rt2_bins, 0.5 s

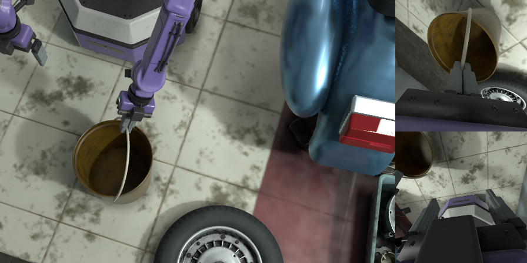R 521 -49 530, 0 0 -100, 0 -100 0, 94. L 561 214 310, 47 -22 -85, -32 86 -40, 7. Camera 966 535 1693, -31 -8 -95, -31 95 2

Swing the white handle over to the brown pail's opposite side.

0 128 128 128 128 128 128 0 153 65 122 178 147 82 243
